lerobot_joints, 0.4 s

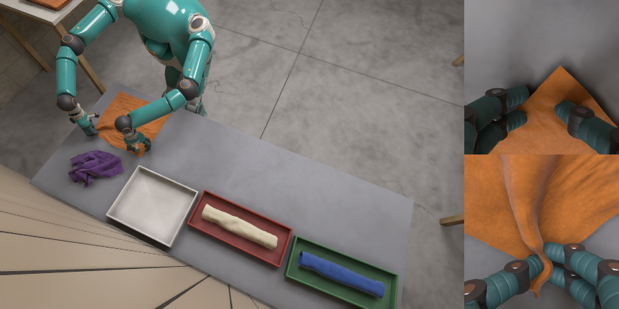R joints 106 34 -81 48 94 -81 -9, 654 -120 15, 0 0 -100, 71 71 0, 0, tips 0 -6 143, 12 8 144, -12 8 144. L joints 100 42 -72 59 -94 85 -8, 638 161 18, 0 -1 -100, 69 -72 0, 23, tips 0 21 146, 12 -20 147, -12 -20 147. Torso joints 409. Base. Camera 940 769 1116, -39 -15 -91, -42 91 2
{"right_j1.pos": 105.8, "right_j2.pos": 34.3, "right_j3.pos": -81.0, "right_j4.pos": 48.1, "right_j5.pos": 93.5, "right_j6.pos": -81.3, "right_j7.pos": -8.5, "right_grip.pos": 0, "right_thumb_x.pos": 0.0, "right_thumb_y.pos": -5.8, "right_thumb_z.pos": 142.5, "right_index_x.pos": 11.5, "right_index_y.pos": 7.8, "right_index_z.pos": 144.3, "right_middle_x.pos": -11.5, "right_middle_y.pos": 7.8, "right_middle_z.pos": 144.3, "left_j1.pos": 100.0, "left_j2.pos": 42.1, "left_j3.pos": -71.5, "left_j4.pos": 59.1, "left_j5.pos": -93.6, "left_j6.pos": 85.3, "left_j7.pos": -7.7, "left_grip.pos": 18, "left_thumb_x.pos": 0.0, "left_thumb_y.pos": 20.6, "left_thumb_z.pos": 145.6, "left_index_x.pos": 11.5, "left_index_y.pos": -19.5, "left_index_z.pos": 147.0, "left_middle_x.pos": -11.5, "left_middle_y.pos": -19.6, "left_middle_z.pos": 146.9, "t1.pos": 409.2, "forward.pos": 0.0, "left.pos": 0.0, "turn_left.pos": 0.0}

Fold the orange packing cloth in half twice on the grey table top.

{"right_j1.pos": 105.6, "right_j2.pos": 34.2, "right_j3.pos": -81.1, "right_j4.pos": 47.9, "right_j5.pos": 93.5, "right_j6.pos": -81.3, "right_j7.pos": -8.7, "right_grip.pos": 0, "right_thumb_x.pos": 0.0, "right_thumb_y.pos": 2.5, "right_thumb_z.pos": 138.6, "right_index_x.pos": 11.5, "right_index_y.pos": 0.6, "right_index_z.pos": 141.4, "right_middle_x.pos": -11.5, "right_middle_y.pos": 0.1, "right_middle_z.pos": 141.4, "left_j1.pos": 100.6, "left_j2.pos": 42.4, "left_j3.pos": -71.6, "left_j4.pos": 59.6, "left_j5.pos": -93.8, "left_j6.pos": 86.0, "left_j7.pos": -7.2, "left_grip.pos": 22, "left_thumb_x.pos": 0.0, "left_thumb_y.pos": 20.8, "left_thumb_z.pos": 145.6, "left_index_x.pos": 11.5, "left_index_y.pos": -20.5, "left_index_z.pos": 147.0, "left_middle_x.pos": -11.5, "left_middle_y.pos": -25.2, "left_middle_z.pos": 148.0, "t1.pos": 409.0, "forward.pos": 0.0, "left.pos": -0.2, "turn_left.pos": 0.0}
